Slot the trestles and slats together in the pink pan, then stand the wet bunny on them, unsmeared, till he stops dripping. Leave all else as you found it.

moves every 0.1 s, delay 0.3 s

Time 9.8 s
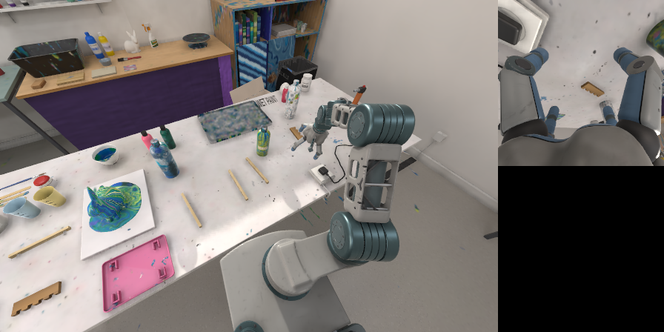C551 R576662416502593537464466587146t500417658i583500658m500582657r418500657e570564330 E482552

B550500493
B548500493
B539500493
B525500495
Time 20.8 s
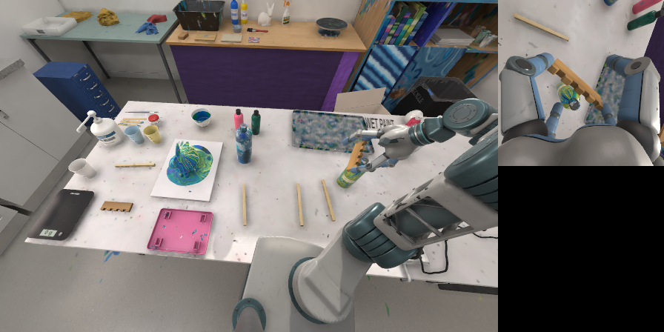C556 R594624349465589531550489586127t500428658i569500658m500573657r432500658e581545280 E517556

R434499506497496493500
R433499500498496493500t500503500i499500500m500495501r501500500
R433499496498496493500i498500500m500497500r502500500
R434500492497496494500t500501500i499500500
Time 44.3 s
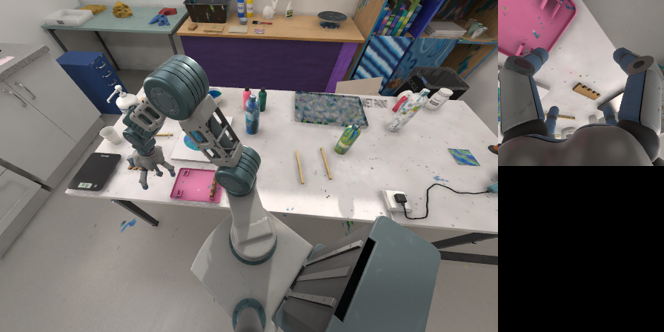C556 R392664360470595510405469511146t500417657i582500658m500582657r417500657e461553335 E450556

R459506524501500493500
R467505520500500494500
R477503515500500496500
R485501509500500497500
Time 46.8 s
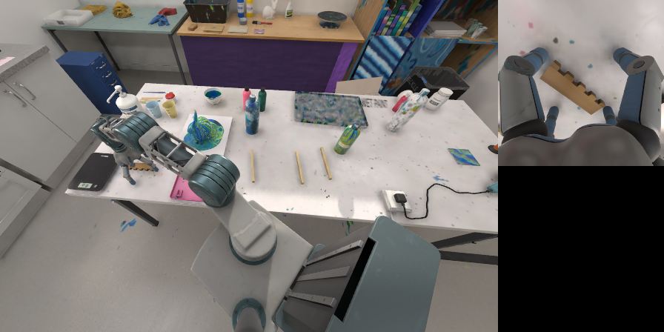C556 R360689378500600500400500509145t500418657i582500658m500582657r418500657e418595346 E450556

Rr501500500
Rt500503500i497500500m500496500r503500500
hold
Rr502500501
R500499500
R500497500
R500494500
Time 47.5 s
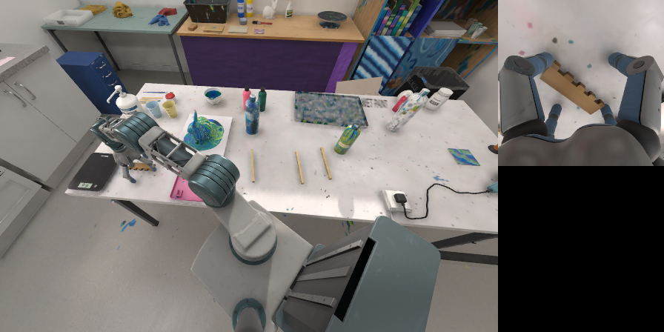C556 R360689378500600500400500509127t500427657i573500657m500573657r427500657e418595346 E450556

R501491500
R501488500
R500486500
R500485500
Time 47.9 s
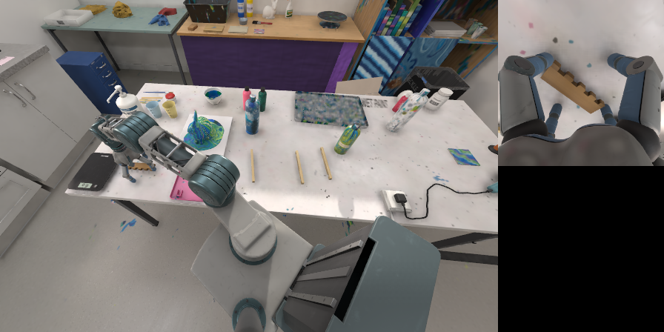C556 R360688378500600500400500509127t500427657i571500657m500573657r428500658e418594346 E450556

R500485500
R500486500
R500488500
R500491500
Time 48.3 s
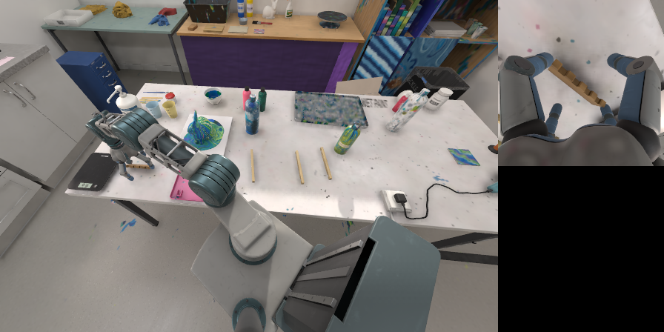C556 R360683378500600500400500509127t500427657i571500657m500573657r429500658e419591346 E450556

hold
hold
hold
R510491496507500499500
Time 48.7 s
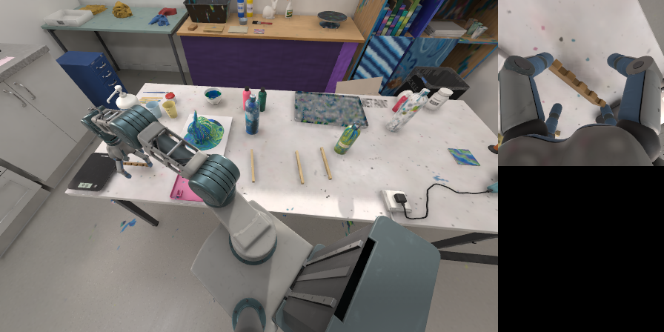C556 R360678378500600500400500509127t500427657i571500657m500573657r429500658e420589345 E450556

R521483492514500499500
R529478488518500499500e521458472
R533480489518500498500
R536483489518500497500
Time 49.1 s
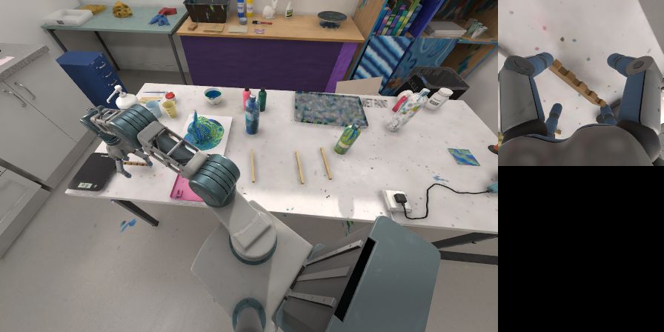C556 R361677377500600503400500509127t500427657i571500657m500573657r429500658e421586343 E450556

R539485488519500497500
R542487487519500498500
R543489487518500498500
R544490487518501498500
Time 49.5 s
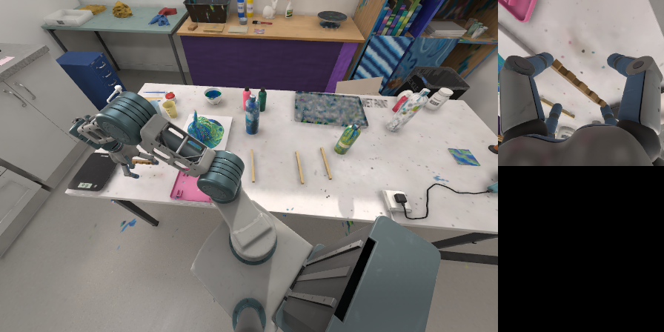C556 R374669373502596528400499509127t500427657i571500657m500573657r429500658e430570332 E450556

R540492487517501497500
R526494491511500498500
hold
R502500500501501499500
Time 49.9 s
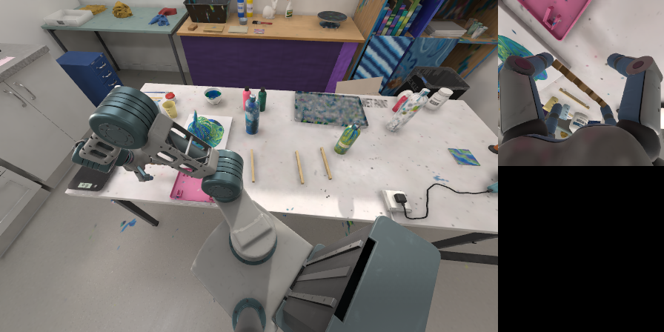C556 R391664368504586551400499509127t500427657i571500657m500573657r429500658e438561321 E450556

hold
hold
hold
hold
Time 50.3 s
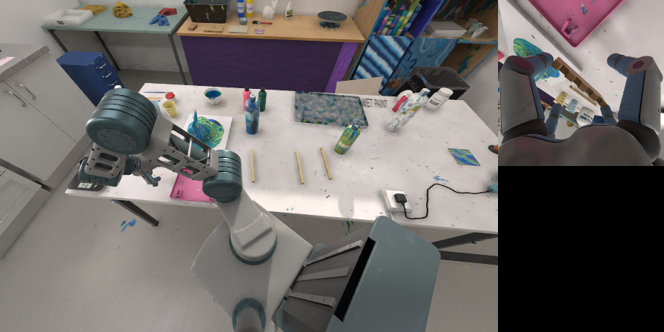C556 R398662366505580560400500509127t500427657i571500657m500573657r429500658e439559317 E450556

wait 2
R505499499495491494500t500503501i498500501m500495501r502500500
R509499497490483487500t500504501i497500501r503500500
R513500496488480484500m500494501r504500500
R511501495487479485500t500504500i498500500
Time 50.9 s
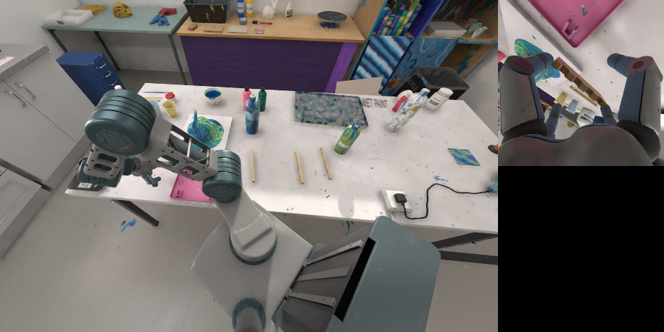C556 R398662366506580560400500509127t500427657i571500657m500573657r429500658e439559317 E450556

R511500495487479486500
R512499496487479487500
R511500496487478488500
R511500496486477489500
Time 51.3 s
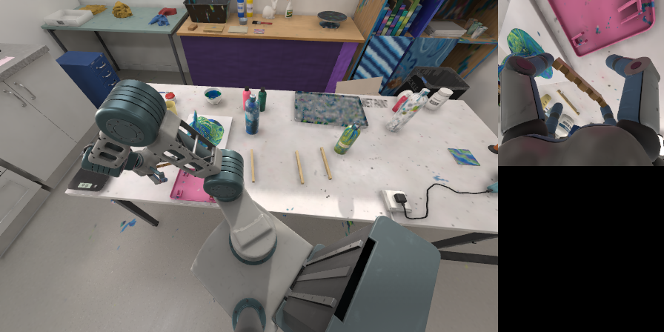C556 R402662364508587548404519480126t500428658i569500658m500573657r432500658e445556321 E450556

R511500496486477490500
R512500496486477491500
R511501496486477492500
R511500496486477492500
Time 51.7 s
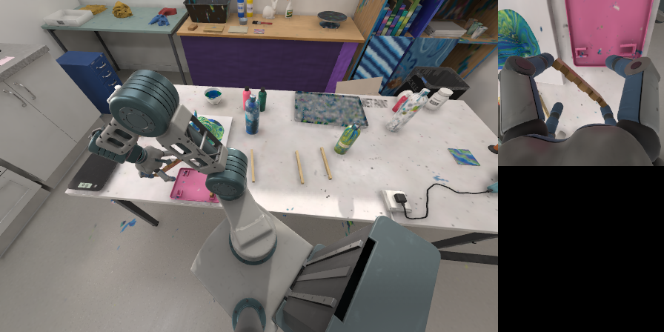C556 R407662362511594534420528447126t500428657i568500658m500573657r432500658e451554325 E450556

R511500496486477493500
R511501496485476494500
R511503496485476496500
R510506497486477497500
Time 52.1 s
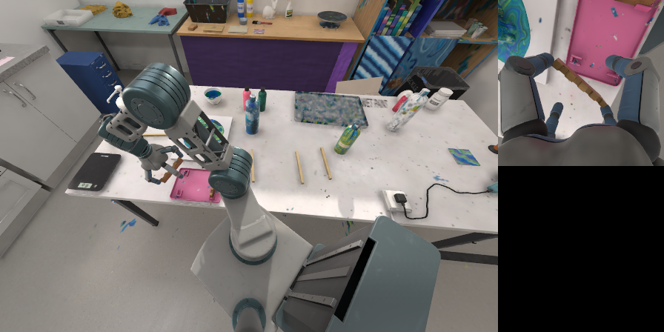C556 R412663360514597518447523418126t500428657i568500658m500573657r432500658e455553330 E450556

R506511498489483498500
R503514498493490499500
R501512499497496500500
R501507500499499500500
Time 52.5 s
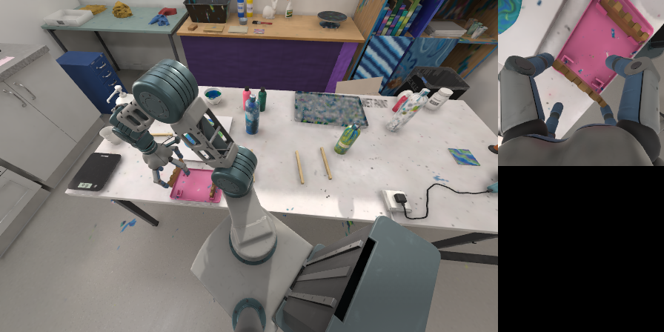C556 R417664358517599503480506402126t500428657i568500658m500573657r432500658e457554335 E450556

R500503500
R500502500
hold
hold
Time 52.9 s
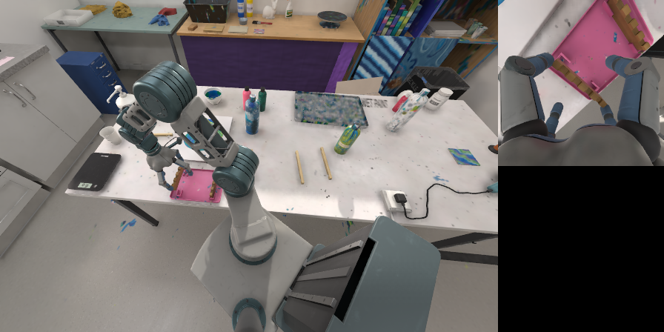C556 R417669357518598498489500401126t500428657i568500658m500573657r432500658e455556337 E450556

hold
R500509499500499496500
R500517497499499493500
R499517497
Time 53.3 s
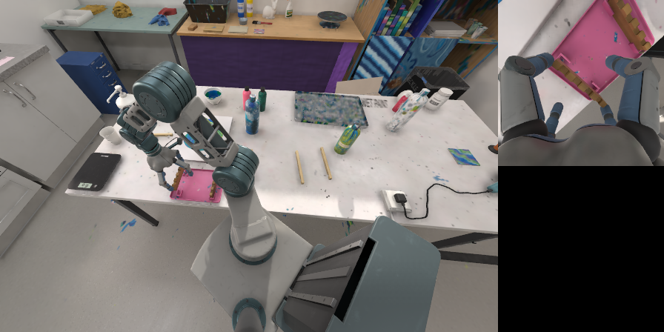C556 R417669357518598498489500401126t500428657i568500658m500573657r432500658e455557337 E450556

R500512499500500498500
R501510501
R499511501
R499510500
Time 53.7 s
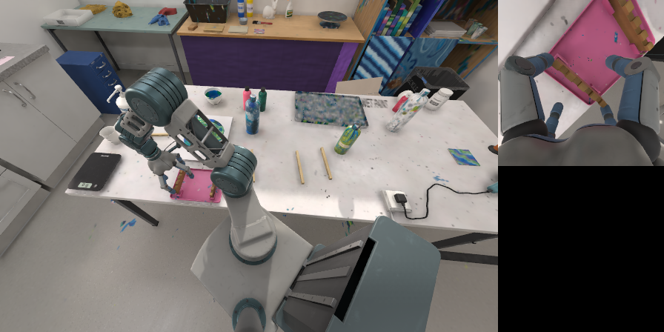C556 R418675356524597497490500400126t500428657i568500658m500573657r432500658e449560338 E450556

R500509500
R500509500
R500509500
R500505500
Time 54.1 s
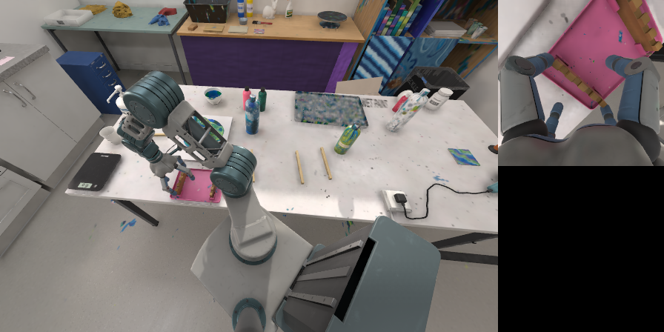C556 R417679356524597497490500400126t500428657i568500658m500573657r432500658e446562339 E450556

hold
hold
Rt500502500m500497500
R500500500t500501500m500501500
R500499500t500498500i502500500m500502500r498500500
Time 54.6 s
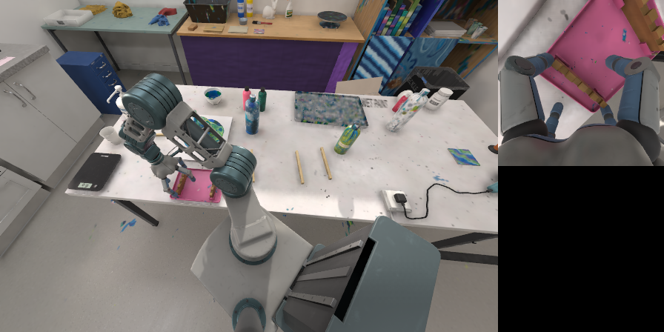C556 R418682356524597497490500400128t500427657i568500658m500574657r432500658e445564340 E450556

Rt500496500i505500500m500504500r495500500
Rt500489500i513500500m500510500r487500500
Rt500488500i515500500m500510500r485500500
Rt500492500
Rm500503500
Ri503500499r497500499
hold
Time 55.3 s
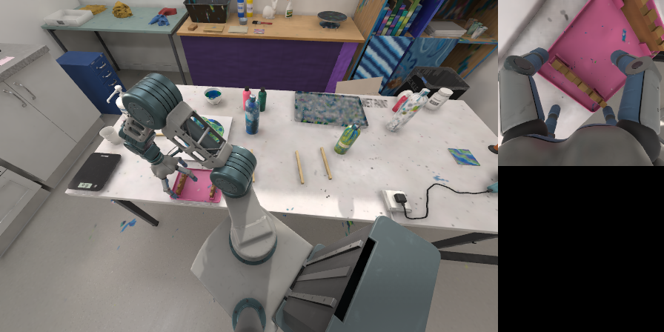C556 R418682356524597497490500400148t500416657i580500658m500583657r420500658e445564340 E450556

hold
hold
R500500499
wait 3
R500484500t500507500i494500500m500493500r507500500e512494498
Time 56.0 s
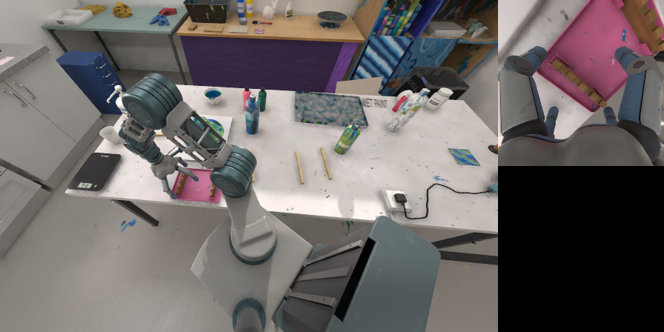C556 R418682356524597497490500400151t500415657i585500657m500585657r416500657e445564340 E450556

R500468500501502502500t500513500i488500500m500487500r513500500
R501459500504509509500t500513500i488500500
R503459500507516515500t500513500i488500500m500488500r512500500
R506460501507520519500t500513500i488500500m500488500r512500500
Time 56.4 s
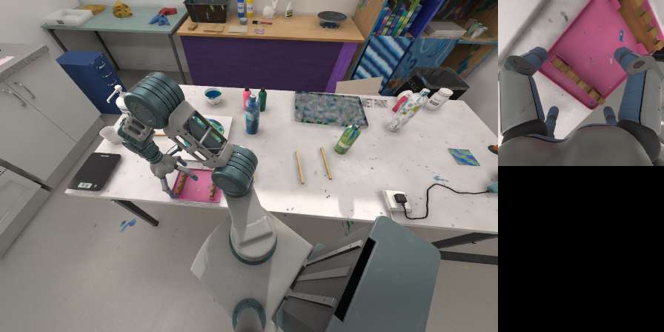C556 R418678356524597498490500401144t500418657i582500657m500582657r419500657e447563339 E450556

R511464503506521520500t500513500i488500500m500487500r512500500
R521473510504522520500t500513500i488500500m500488500r512500500
R532481515503523519500t500512500i488500500m500488500r512500500
R540489519501524517500t500512500i488500500m500488500r512500500
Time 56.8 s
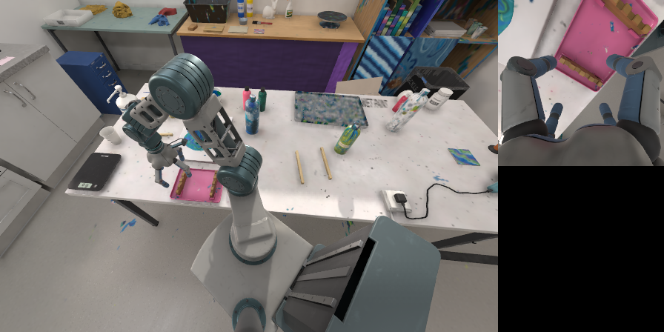C556 R418661357502600504466504406113t500436657i568500658m500567657r433500657e466551334 E450556

R543494520500525514500t500512500i488500500m500488500r512500500e554496493
R545498522498527509500t500512500i488500500m500488500r512500500e545499496
R549499523497529505500t500512500i488500500m500488500r512500500e538500497
R550500521496530502500t500512500i488500500m500488500r512500500e533501496
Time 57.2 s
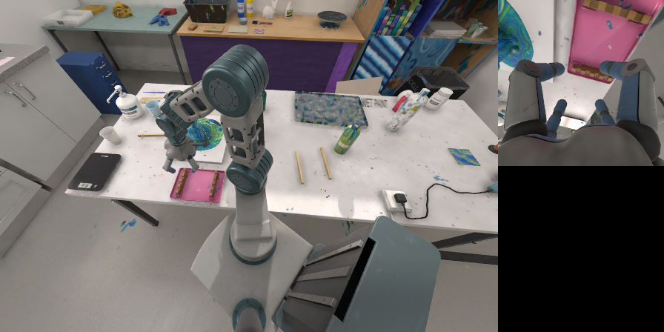C556 R431654363478597512436495423084t500450657i554500658m500553657r447500657e493546329 E450556

R551500519495530502500t500505500i488500500m500488500r512500500e531501494
R552500516496530502500t500505500i489500500m500494500r505500500e530501491
R552500514496530502500i495500500m500495500r505500500e529501488
R554500511496530502500t500501499i498500499r502500499e527500486
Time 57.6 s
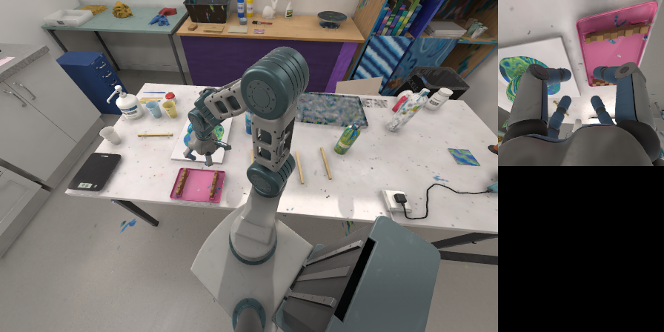C556 R452653372477596518411487457056t500465657i540500658m500540657r460500658e510546327 E450556

R554500510497530502500t500503500i497500499m500495499r505500499e524500485
R553500507496530499500t500501499m500498499r502500499
R552502506494530496500t500502500i496500499m500497499r503500499
R551505506494530496500t500499500i501500500m500501500r499500500
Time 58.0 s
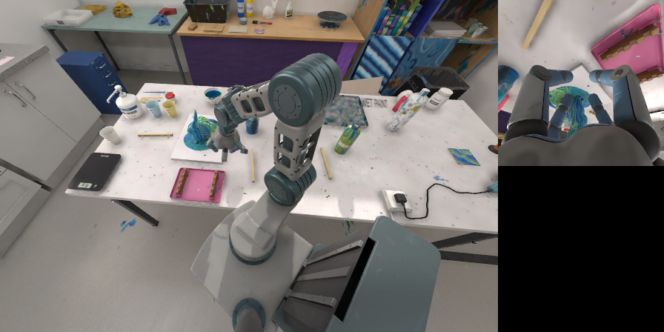C556 R475653378482596522402482500047t500468657i533500657m500534657r466500657e523546322 E450556

R549509505495529497500t500501500i498500500m500497500r502500500
R536518503496525499500i499500500
R520524502497521500500
R507522501498515500500t500499501i502500501m500502501r499500501e494506517
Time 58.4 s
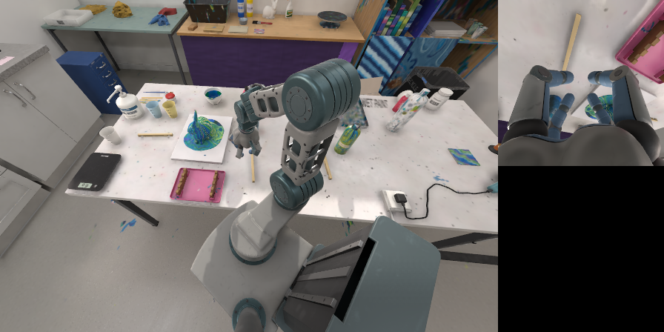C556 R497655380495598519411487543043t500469657i531500657m500531657r468500656e528546319 E450556

R502515500499509500500i502500501
R500507499
hold
hold
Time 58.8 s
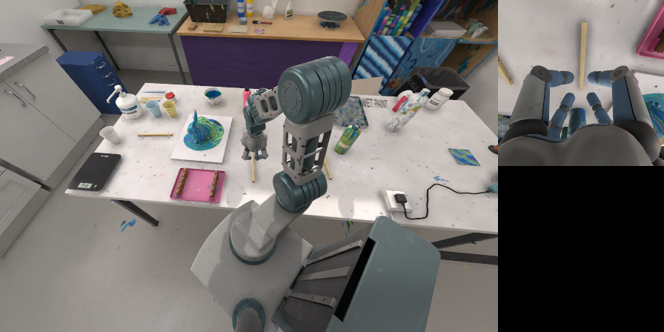C556 R505663380500599516426489566041t500469657i530500657m500530657r469500657e527547324 E450556

hold
hold
R498515503496500497500
R497529505493500494500
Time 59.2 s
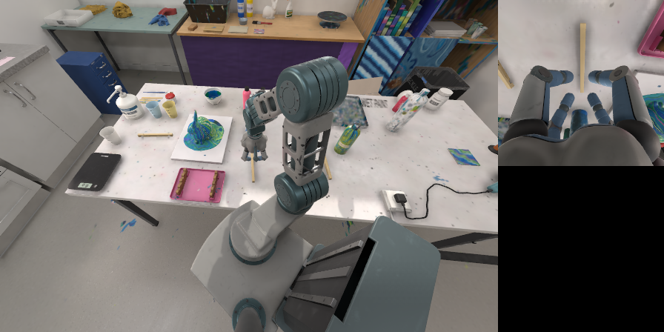C556 R505664380500599516427489567044t500469658i531500657m500531658r469500657e526548326 E450556

R495536507492500492500
R496535505492500492500
R497531503494500493500
R498527503496500495500
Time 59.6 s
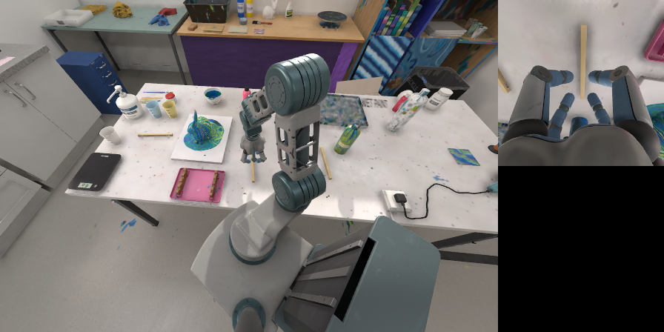C556 R504672381505599509427498568044t500469658i531500657m500531658r469500657e522550333 E450556

R499521502
R500516500
R499509499
hold
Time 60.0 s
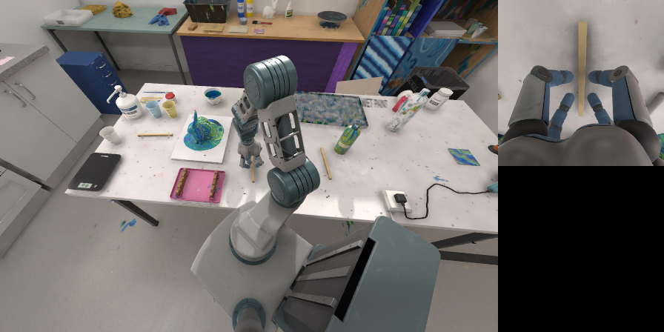C556 R503685383514599500427510568044t500469658i531500657m500531658r469500657e511558348 E450556

Re502502497
R500501500
hold
Ri502500501
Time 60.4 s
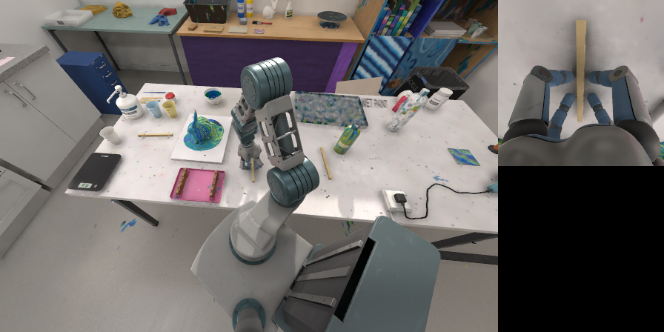C556 R503688383514599501427510568043t500469658i530500657m500531657r469500657e509560351 E450556

Rt500506500i496500500m500496500r505500500
hold
Rt500506500m500496500r505500500
Rt500506500i496500500m500496500r505500500
Rt500506500i496500500m500496500r505500500
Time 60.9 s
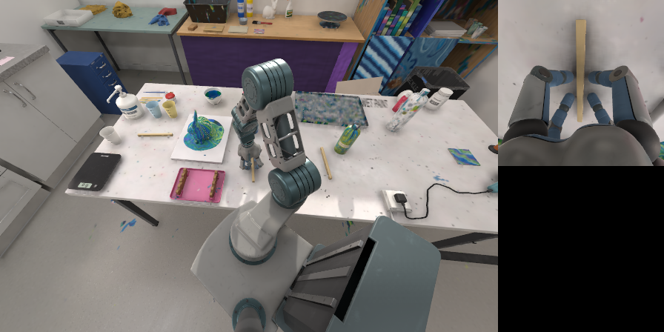C556 R503688383514599501427509568042t500469658i530500657m500530657r469500657e509560351 E450556

Rt500506500m500496501r505500500
Rt500506500i496500501m500496501r505500500
Rt500506499i496500500m500496500r505500500
Rt500506499i496500500m500495500r505500500
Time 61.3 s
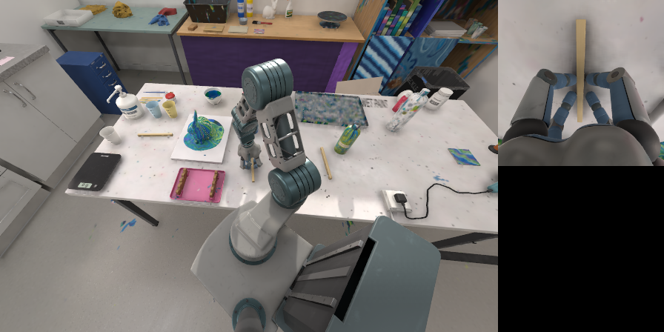C556 R503688383514599501427509568029t500478658i525500657m500525657r475500657e509561351 E450556

Rt500500499i501500500m500497500r505500500
Rt500502499i499500499m500498499r501500499
Rt500505498i492500497m500493497r506500497
Rt500510496i486500494m500488494r511500494
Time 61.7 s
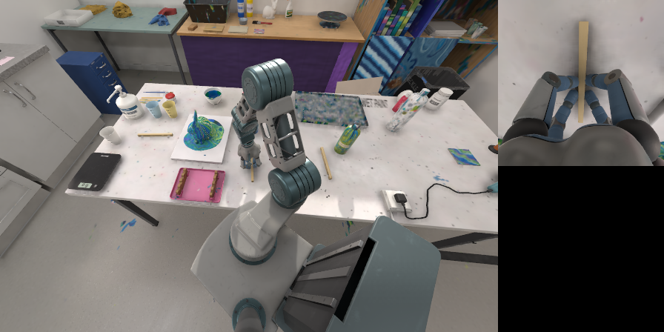C556 R503688383514599501427509568020t500483658i522500658m500522658r481500658e509560351 E450556

Rt500511494i483500492m500484492r515500492
Ri485500493r514500493
Rt500510495
Rr512500494
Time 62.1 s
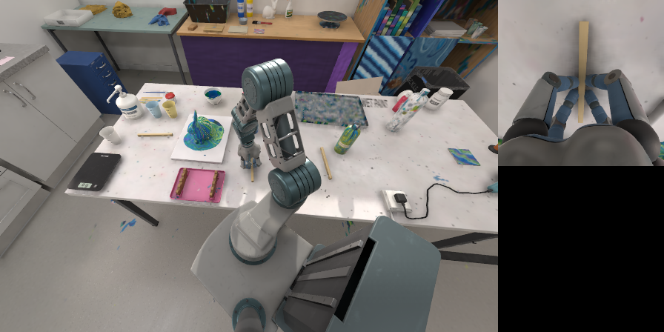C556 R503688383514599501427510568018t500484658i521500657m500521657r482500657e509561351 E450556

hold
hold
R500494500
R500487500
R500482500
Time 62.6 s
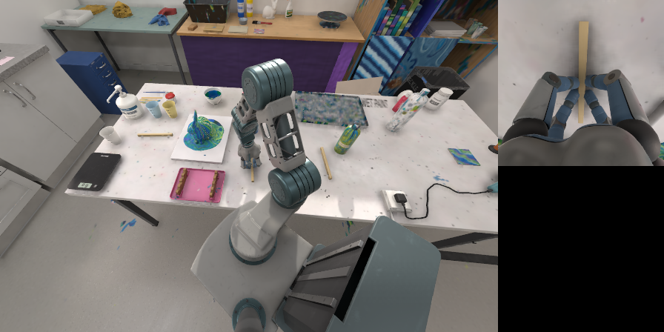C556 R503688383514599501427510568017t500484657i521500657m500520657r483500656e509561351 E450556

R500479500
R499480500
R499483500
R500491500
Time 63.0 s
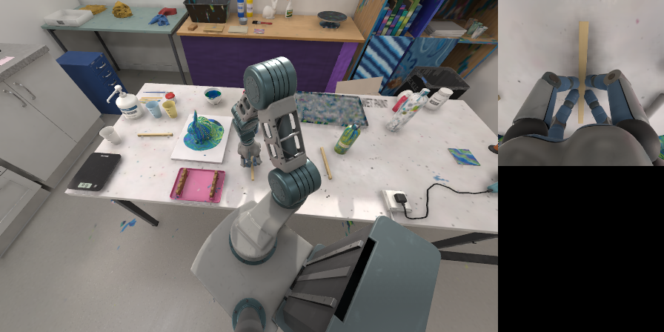C556 R503684383514599501427510568017t500484657i521500657m500520657r483500656e511558348 E450556

R501497500
hold
hold
hold
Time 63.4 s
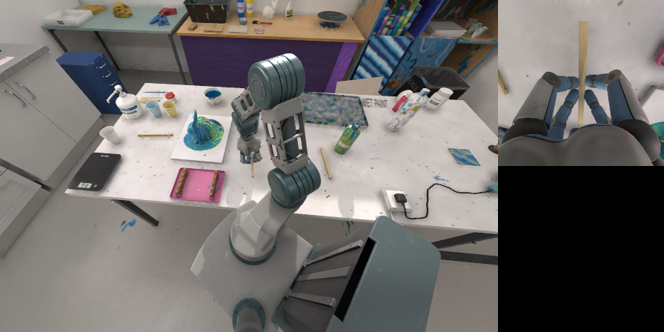C556 R503677383514599501427510568017t500484657i521500657m500520657r483500656e513555344 E450556

R500479500504490505500
R499457499508481509500m501485493
R494449497511476511500m501485493
R482455498512475510500m501485493
R466468499511475509500i485499493m501486493
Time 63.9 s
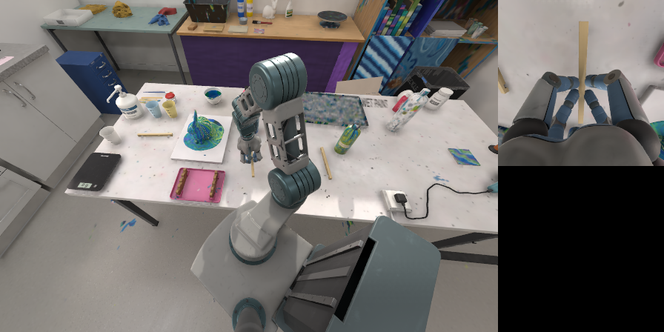C556 R503674383511599503423507564017t500484657i521500657m500520657r483500656e516553340 E450556

R454481498509476508500m502486493
R445492497506475504500i485499493m502486493r512499494
R440498495503474500500i485499493m502486493r512499494
R439500489502473499500i485499493m502486493
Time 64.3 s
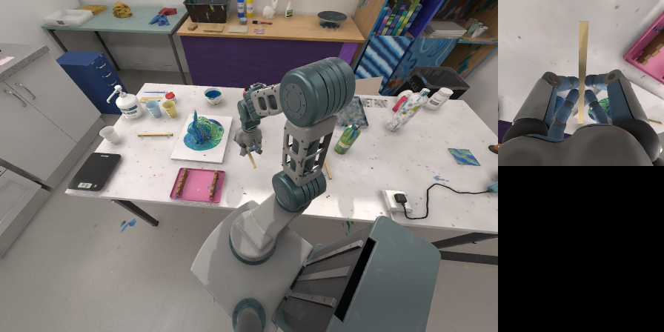C556 R495655383493598521407486533016t500484657i521500657m500520657r483500656e528546321 E450556

R441500484501473498500i485499493m502486493
R444500478500474494500i485499493m502486493
R446501475498475490500i485499493m502485493
R448506473497476488500i485499493m502485493
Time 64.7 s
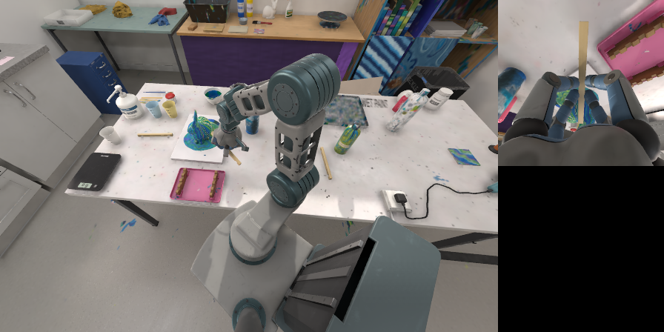C556 R471653380482596522402483495017t500484657i521500657m500520657r483500656e521546324 E450556

R454512474497477487500i485499493m502486493
R469525482498478487500i485499493m502486493r512499495e452514514
R484535492499481489500i485499493m502486493r511499495e457517513
R496533498500488493500i485499493m502485493r512499495e470515510
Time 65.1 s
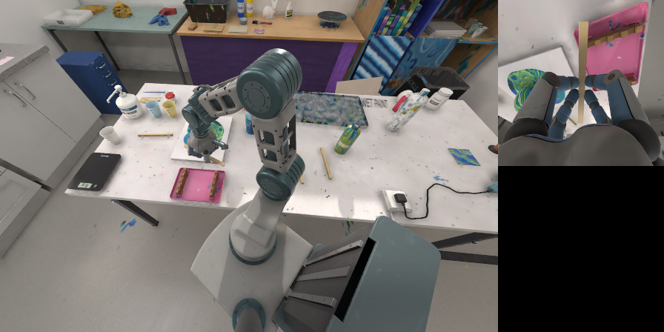C556 R448654370487598513409494459016t500484657i521500657m500520657r483500656e506548330 E450556

R499524500500494497500i485499493m502485493r512499494
R502514500i485499493m502486493r512499494
R502508501i485499493m502486493r512499494
R501504501i485499493m502485493r512499494
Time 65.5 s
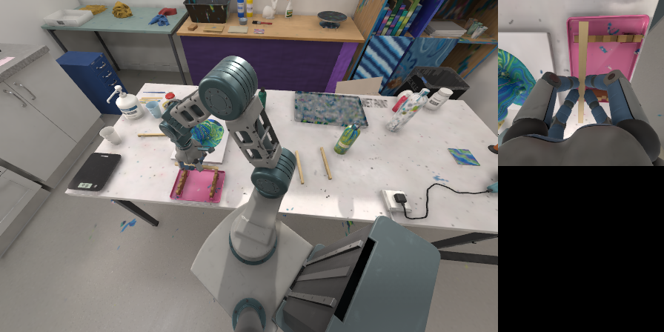C556 R439667365501600509423507437017t500484657i521500657m500520657r483500657e488554336 E450556

R500502500i485499493m502485493r511499494
Ri485499493m502485493r511499494
Ri484499493m502486493r511499494
Ri484499492m502486492r511499494
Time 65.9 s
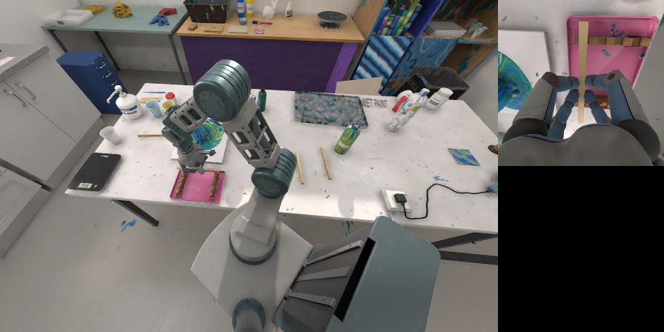C556 R440671366501600509424507435017t500484657i521500657m500520657r483500657e485556337 E450556

Ri485499493m502486493r511499495
Ri485499493m503486493r511499495
R500505500i485499492m503486493r511499494
R499514500i485499492m503486493r511499494
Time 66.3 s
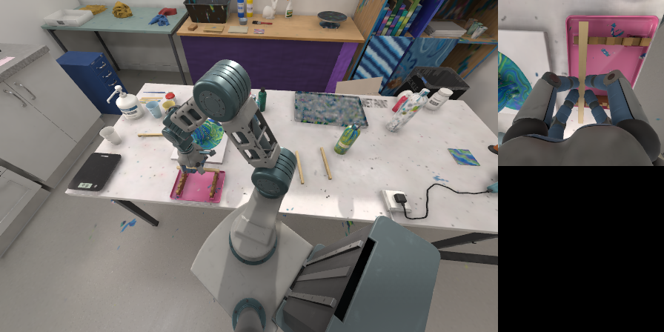C556 R440671366501600510424507435016t500484657i520500657m500520657r483500657e485556337 E450556

R499519500i485499492m503486493r511499494
R500517500i485499492m503486493r511499494
R500512499i485499493m503486494r511499495
R500509499i485499493m503486493r511499495
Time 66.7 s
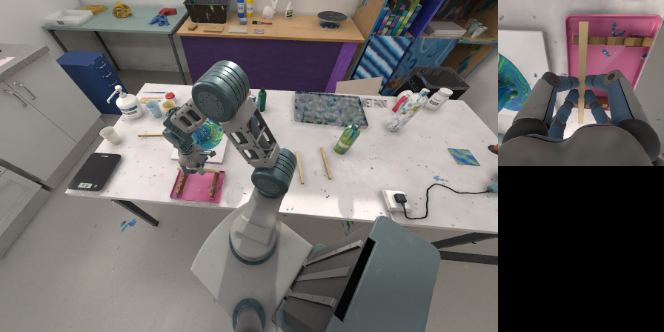C556 R439674366501600510424507435016t500484657i520500657m500520657r483500656e483557338 E450556

R500508500i485499493m503486493r511499495
R500508500500499500500i485499493m503486493r511499495
R500506500i484499492m503486493r511499495
Ri484499492m503486493r511499494
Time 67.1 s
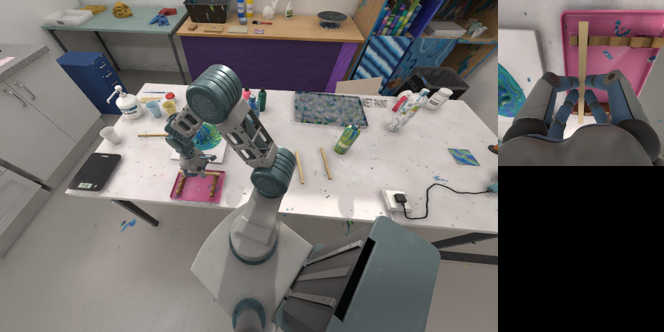C556 R439680365501600509424507435017t500484657i520500657m500520657r483500656e480559339 E450556

R500502500i485499493m503486494r511499495
Ri485499493m503486494r511499495
Ri485499493m503486494r511499495
Rt500507497i488499495m502490495r508499496
